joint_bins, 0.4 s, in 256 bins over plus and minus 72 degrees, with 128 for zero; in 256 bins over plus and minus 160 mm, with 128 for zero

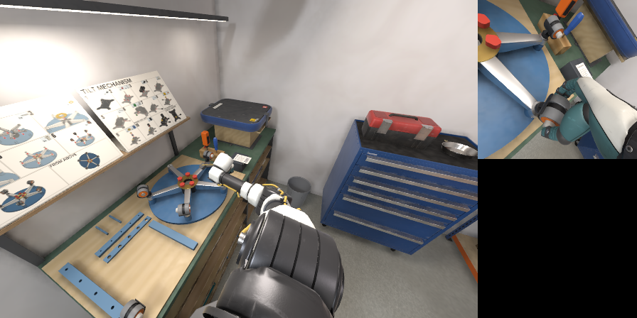R joints 7 48 68 19 -62 54, 381 -673 139, -7 1 -100, 47 -88 -5, 58, tips 18 8 124, 24 80 125, 6 82 125, -10 43 56, -22 42 51. Torso joints 437. Base. Head -65 38. Camera 26 -85 813, 33 -72 -61, -91 -42 0

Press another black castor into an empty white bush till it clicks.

127 129 130 129 127 129 114 125 127 128 128 127 127 128 128 128 128 128 128 128 128 128 128 128 128 128 128 128
